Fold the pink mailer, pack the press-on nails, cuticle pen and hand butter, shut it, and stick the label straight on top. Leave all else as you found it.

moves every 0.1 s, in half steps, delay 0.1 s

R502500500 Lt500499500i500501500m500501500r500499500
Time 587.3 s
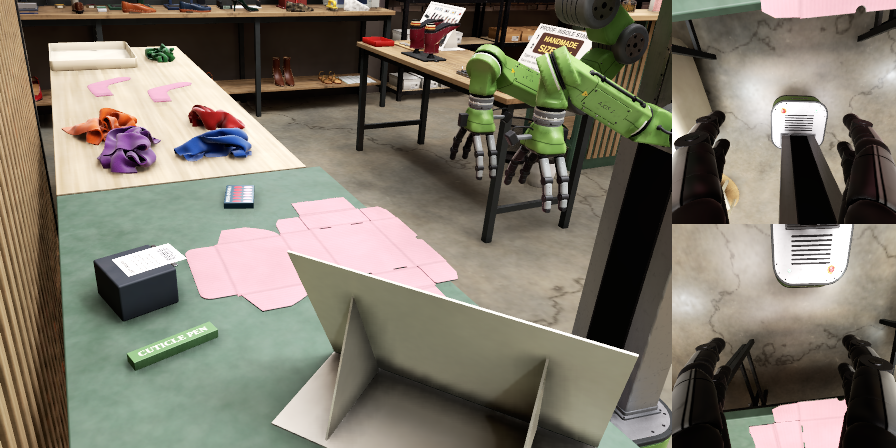C526 R595634613500600500526500404126t518426647i518574647m482574647r482426647e664593641 L611623541500600500473500596126t518574647i518426647m482426647r482574647e684587543

R516502482500498500500t500506500i500494500m500494500r500506500 L475508508500498500500t500494500i500506500m500506500r500494500
R540508450500494498500t500512500i500489500m500489500r500511500 L437522519500494500500t500488500i500512500m500512500r500488500
R556512430500490498500t500511500i500489500m500489500r500511500 L408530527502490500500t500489500i500512500m500512500r500488500
R559512425500490498500t500509499i500490499m500490499r500511499 L398532530502490500500t500491500i500511500m500511500r500489500e409514505
R547508444499492496500t500506500i500489500m500489500r500511500 L423522524502492501500t500494500i500511500m500511500r500489500e433506505
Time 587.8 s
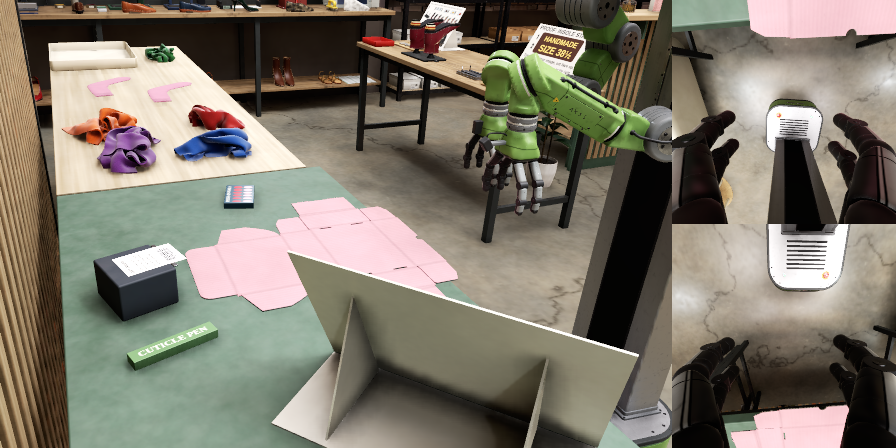C526 R606636600500600501532500405105t518439647i518561647m482561647r482440647e665595643 L594629546502600501468500595104t518561647i518440647m482440647r482560647e666590544

R523504474t500505500i500489500m500489500r500511500 L468508512t500495500i500511500m500511500r500489500
Rt500505500i500488500m500488500r500512500 Lt500495500i500511500m500511500r500489500
Rt500507500i500489500m500489500r500511500 Lt500493500i500511500m500511500r500489500
R504498501t500508500i500489500m500489500r500511500 Lt500492500i500511500m500511500r500489500
Rt500508500i500488500m500488500r500512500 L500500500t500491500i500511500m500511500r500489500
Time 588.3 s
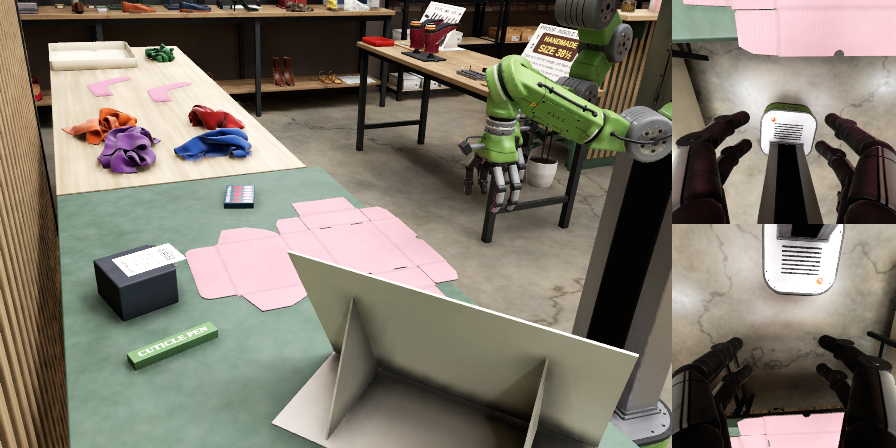C526 R609637597502600500534499406081t518448647i518545647m482545647r482455647e665596644 L590630547501600501466499594081t518552647i518455647m482455647r482545647e663590544

Rt500509500i500488500m500488500r500512500 Lt500491500i500505500m500505500r500495500
Rt500509500i500495500m500495500r500505500 Lt500491500i500505500m500505500r500495500 B501500500
Rt500509500i500495500m500495500r500505500 Lt500492500 B507498499
Rt500511500 Lt500498499i500507499m500507499r500493499 B518495498
Rt500504499i500491498m500491498r500509498 Lt500499500i500501500m500501500r500499500 B529492497
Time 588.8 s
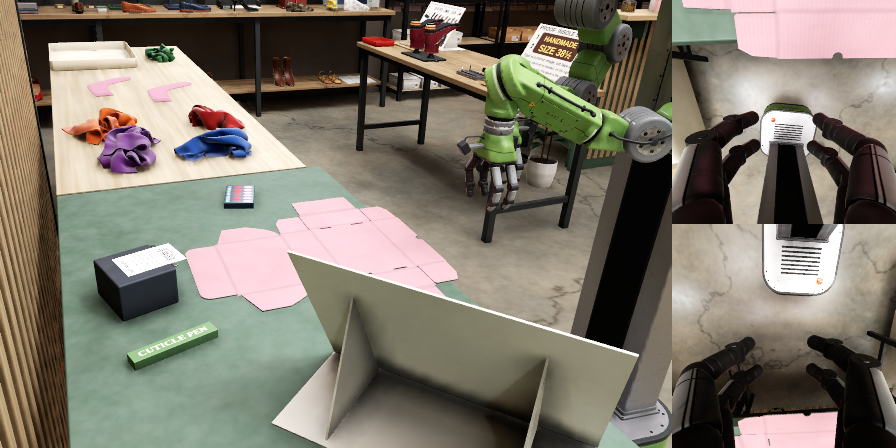C526 R606636597501600500533499406053t518464647i518533647m482533647r482468647e661596644 L588629547500600501466499594057t518538647i518465647m482465647r482535647e659591544

Rt500501500i500499500m500499500r500501500 Lt500497499i500503499m500503499r500497499 B539490497
Rt500501500i500499500m500499500r500501500 Lt500488498i500513497m500513497r500487497 B547487496
Rt500510499i500490498m500490498r500509498 Lt500497500i500498500m500498500r500502500 B552486495
Rt500503500i500501500m500501500r500498500 B555485494
B556485494
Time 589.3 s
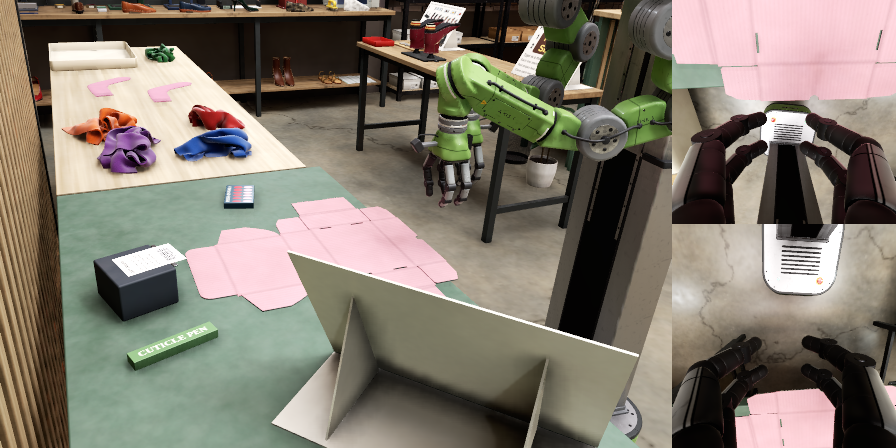C526 R579637599502600500532499405037t518471646i518525645m482525645r482475645e636596644 L559630549501600501468499595049t518533646i518468646m482468646r482532646e632591545

B555485495
B551486496
B544488496
Ri500501500m500501500 B536491496
B526493497
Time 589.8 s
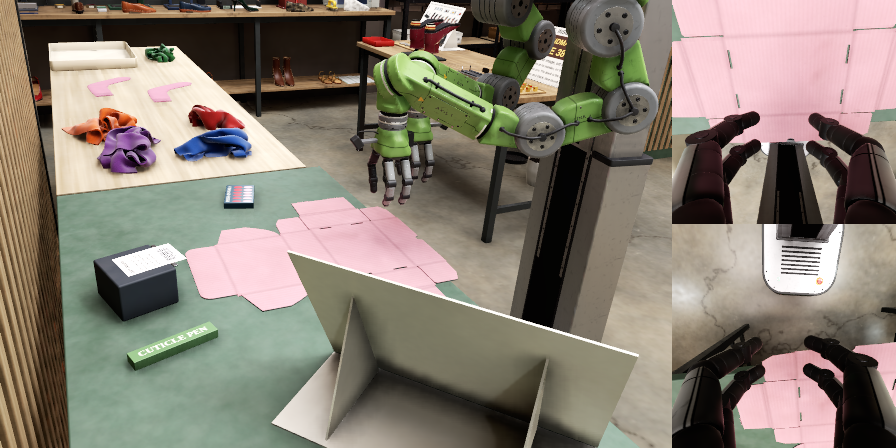C526 R552637601503600500530499405046t518469646i518531646m482531646r482469646e611596645 L531630552501600501469499595054t518535646i518465646m482465646r482535646e605590546

B515496499
hold
hold
hold
hold
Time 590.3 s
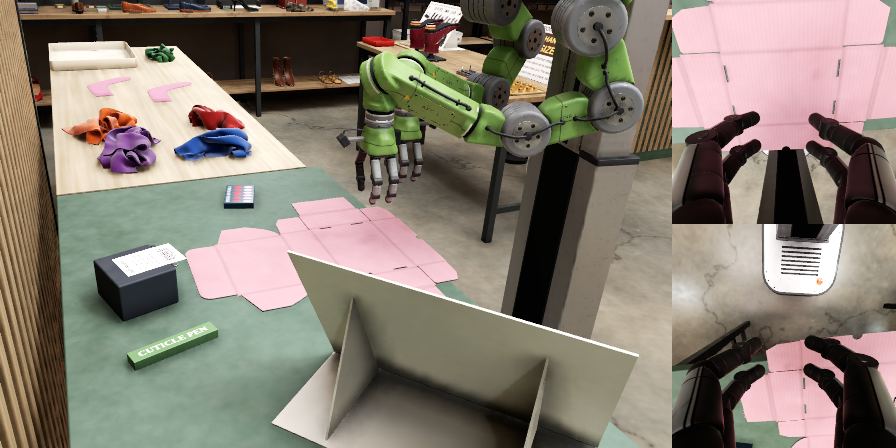C526 R549637601502600500530499405046t518469646i518531646m482531646r482469646e607596645 L529630552500600501470499595054t518535646i518465646m482465646r482535646e602590546

hold
hold
hold
hold
hold
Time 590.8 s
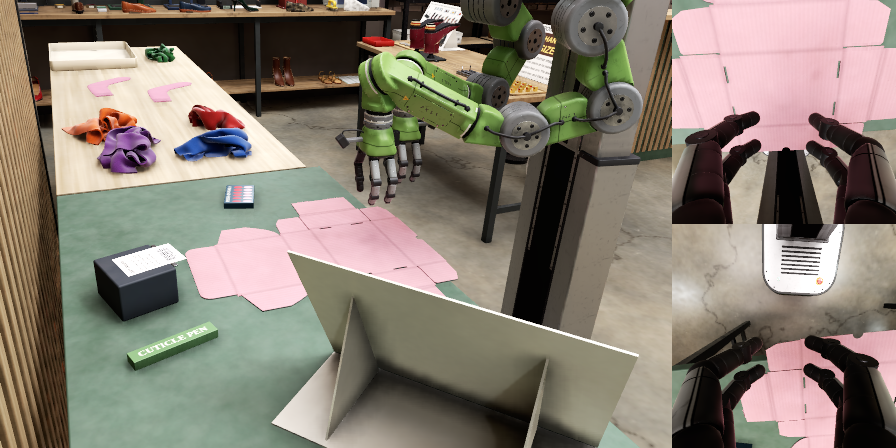C526 R548637601502600500530499405046t518469646i518531646m482531646r482469646e607596645 L528630552501600501470499595054t518535646i518465646m482465646r482535646e601590546

R527504465500496500500 L461512511500496500500e462496505
R548508431500490498500 L419528523500492500500
R555512418500488498500 L400532529502490500500
R550510425500490498500 L404528528502490501500
R536508453 L441518520
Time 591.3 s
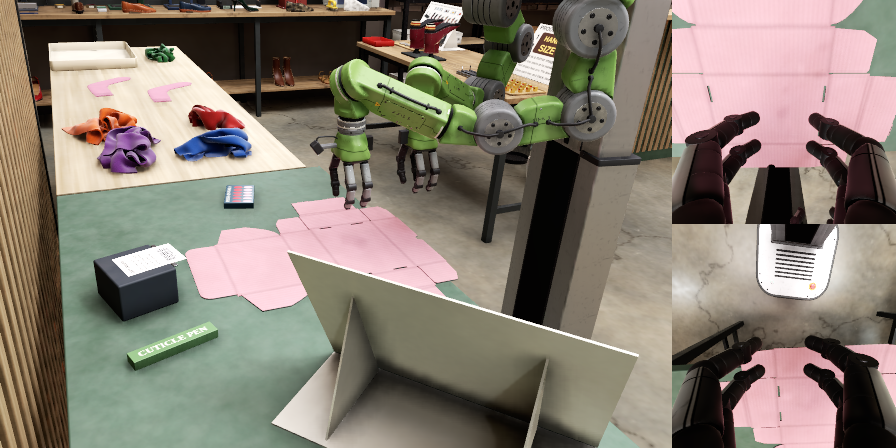C526 R559639585503600501537500407046t518469646i518531646m482531646r482469646e603599643 L509636557503600502464499593054t518535646i518465646m482465646r482535646e583590548

R517502484498498499500 L483504508
L505496503501498504500
hold
L502498500
R500504498 L500508498
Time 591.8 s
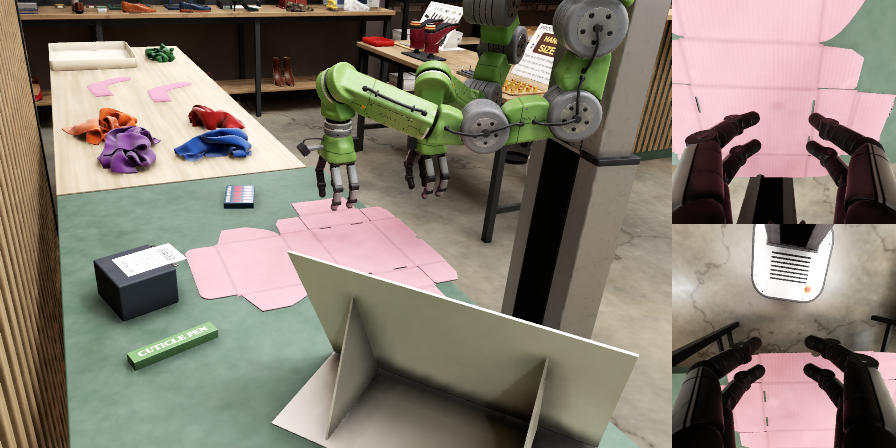C526 R561639583503600500538499407046t518469646i518531646m482531646r482469646e602599643 L507637558501600502462498593054t518535646i518465646m482465646r482535646e582591549

R499524494502502500500 L501540494
R500546492504504501500 L504572491
R504554489505506503500 L508588490
R504554489505506503500e497518495 L510586490e516526496
R502552489505506503500 L511566493
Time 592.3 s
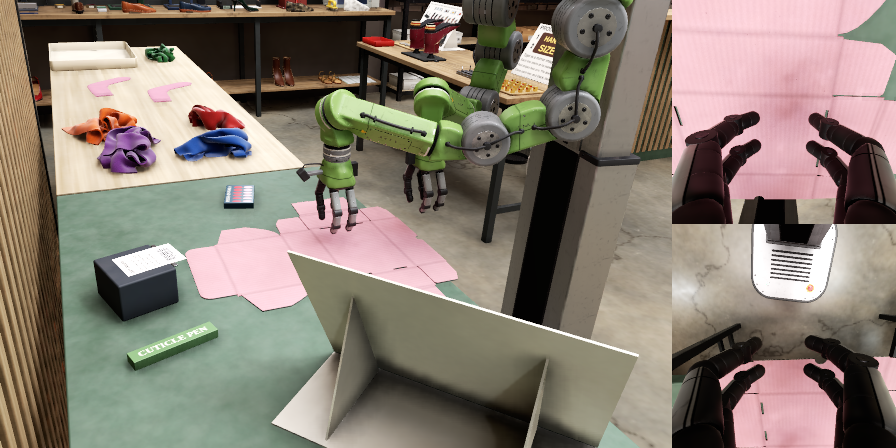C526 R561651581503600504534503406046t518469646i518531646m482531646r482469646e601604641 L508655556502600502462498593054t518535646i518465646m482465646r482535646e584598548

R502548491505506503500 L510546498
R501538496502506501500 L511538502
R501526498 L513538503
R500514500498502500500 L513540501
Li500500502m500501502
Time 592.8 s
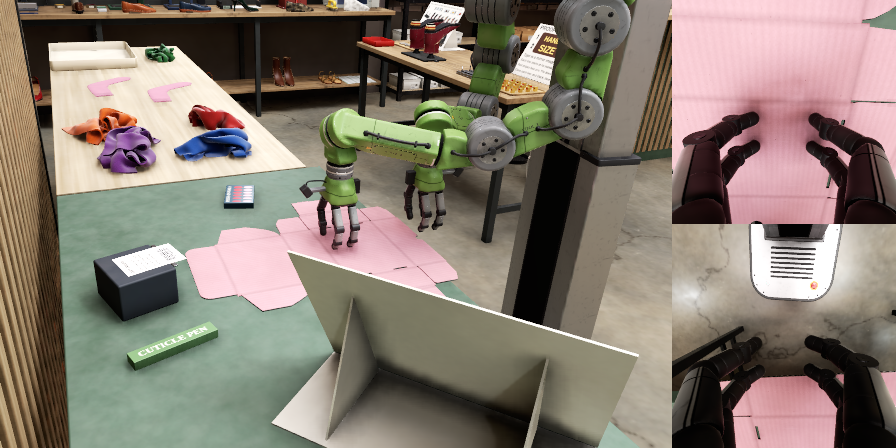C526 R562660580501600506530505405046t518469646i518531646m482531646r482469646e601608641 L509660556499600501462499593054t518535646i518464645m482464645r482535646e585599548

Lr500500501
R496500499
Lt500501500
Li500501503m500502503r500500502
R496500499
R493500497
hold
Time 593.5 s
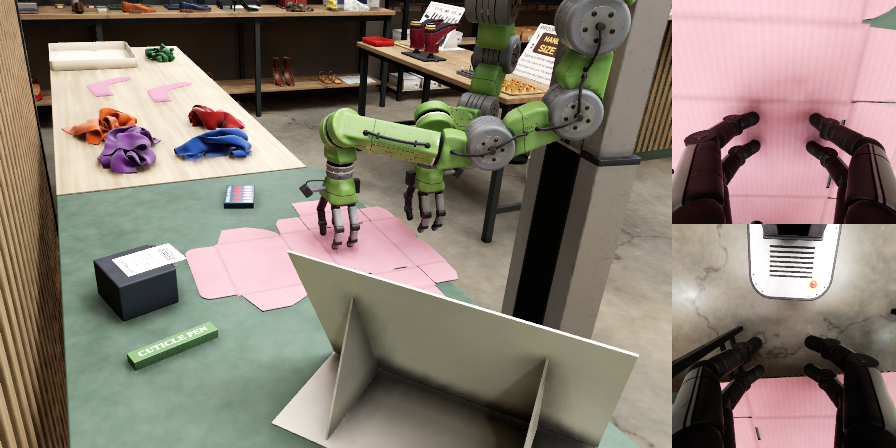C526 R561660580501600505530505405046t518469646i518531646m482531646r482469646e601608640 L509660556499600500462499592054t518535646i518465646m482464646r482535646e585599548

Li500500502
hold
hold
R491500496500502500500 Lm500502502r500501501
R484502493500504498500
R480502492498506499500
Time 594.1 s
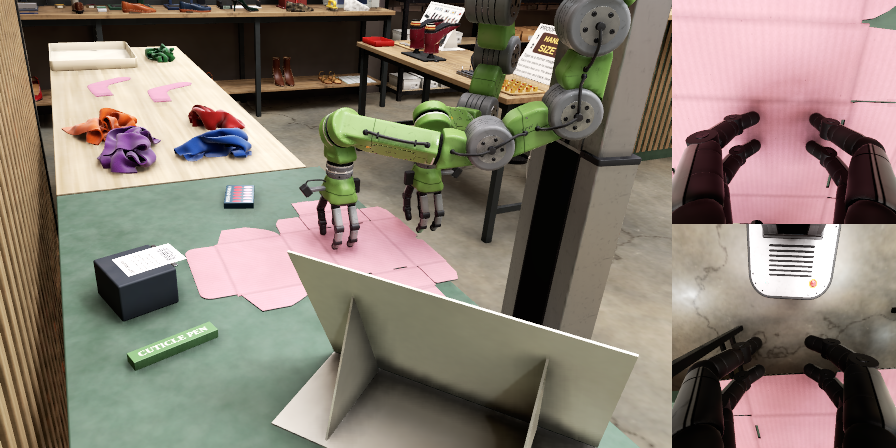C526 R560660579501600505529505405046t518469646i518531646m482531646r482469646e600608640 L509660556500600500462500592054t518535646i518465647m482464647r482535647e585599548

R480502492496506499500
R485498497485504499500
R484496500475506498500
R484492500470508495500m500502501
R484490500470506495500
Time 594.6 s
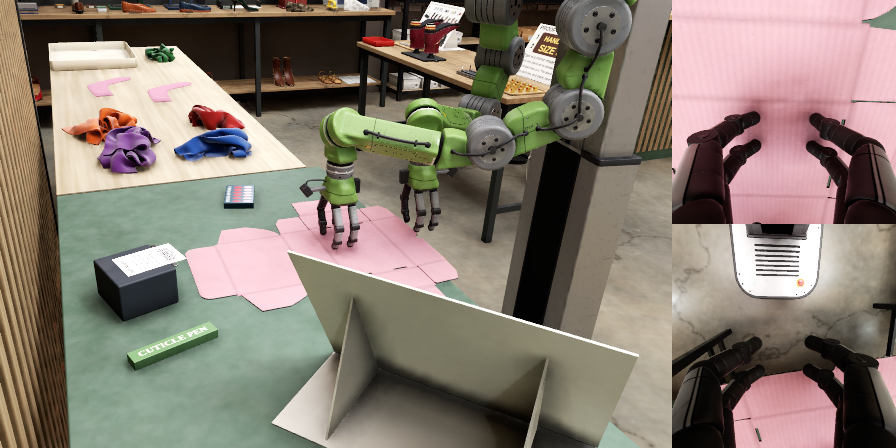C526 R559660579506599490525489404046t518469646i518531646m482530646r482469646e603610643 L509660556499600500462500593054t518535646i518465647m482465647r482535647e585599548

R483492498479494499500
R483496498491482504500 Li500499501
R483498498497476507500m500503500
R485498497497474507500m500504500
R487496499495474515500m500503500
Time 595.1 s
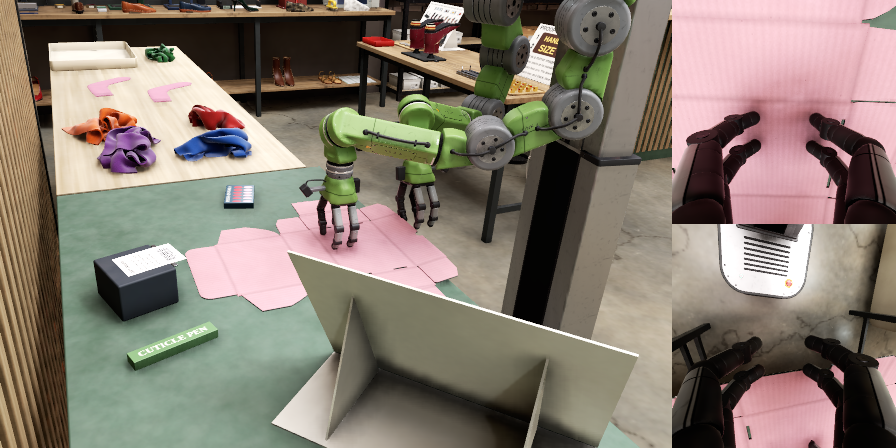C526 R558659580509598482540480411046t518469646i518531646m482532647r482468646e605610645 L509660556500600500462500593054t518535646i518465647m482465647r482535647e585599548

R487494499496478526500m500500499 Li500499501
R486490493503488532500m500499500r500501500
R483486488510498533500
R483488488507500521500 Li500499501
R483494490
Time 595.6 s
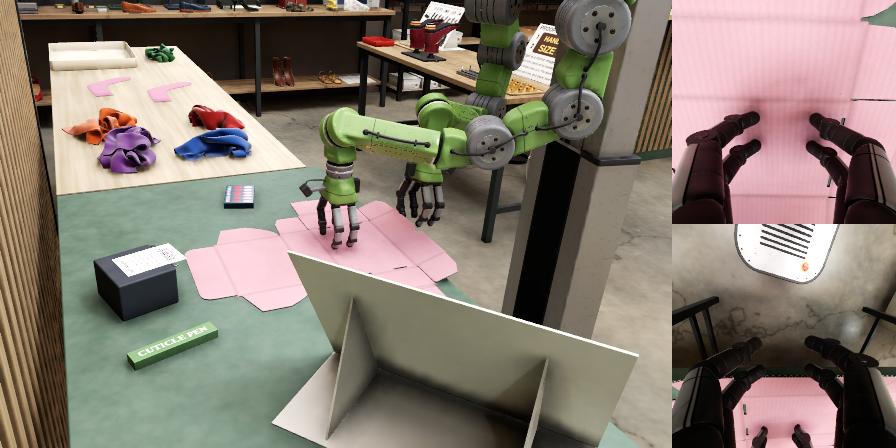C526 R557657580489598486549493413046t518469646i518531646m482532647r482469646e607610650 L509660556499600500462500593054t518535646i518465647m482465647r482535647e585599548

hold
Rr500499501 Lr500501500
R484498491499498502500
R477494489500508502500
R468486485500518500500r500498501
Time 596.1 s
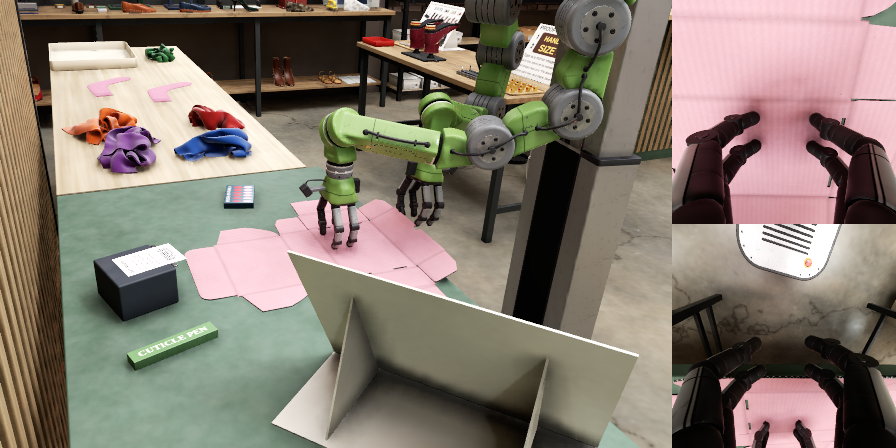C526 R557657580487598487545494411046t518469646i518531646m482532647r482471646e607610650 L509660556499600500462500593054t518535646i518465647m482465646r482536646e584599548

R459474483495514497500
R455466482493502496500r500497501 L515540501m500500502
R448464481490498494500r500497501 Li500498501r500500501
R446468480490498492500
R442478479490498492500
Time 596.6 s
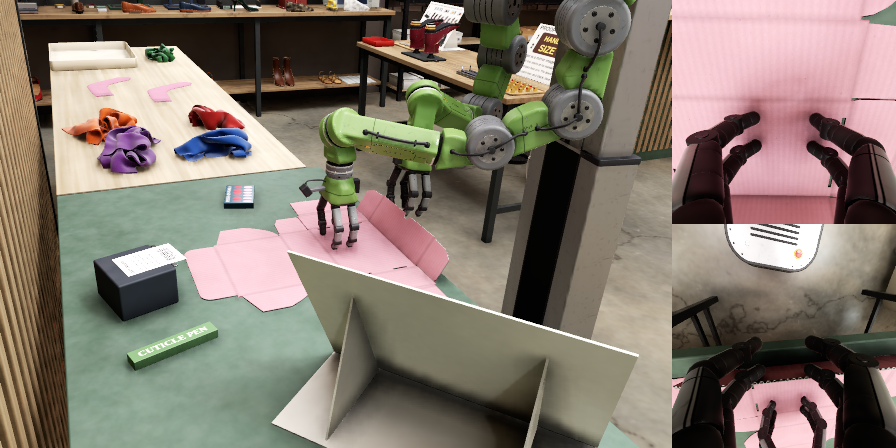C526 R547648576491598481539486409046t518469646i518531646m482532647r482469647e602609642 L508660556500600500462500593054t518535646i518465646m482465646r482536646e585599548

R437488478492496492500m500499500
R437500478494498493500 Lr500500501
R441512477
R448520479498498499500r500499500
R457524481 Lm500500502
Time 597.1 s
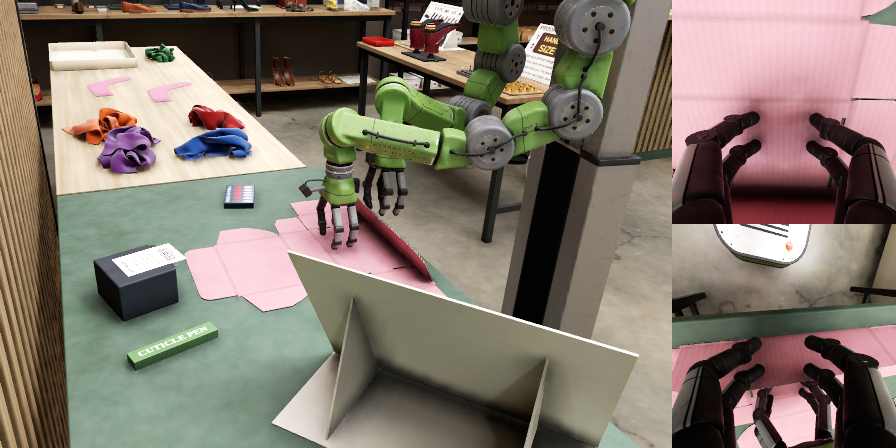C526 R533649570497597477539480410046t518469646i518531646m482531647r482468647e591609632 L508660556500600500462500593055t518535646i518465646m482465646r482535646e585599548

R464526486 Lr500500501
R471528488
R475524489r500499501
R479520490r500497502 Lm500500502r500500501
Rr500496503
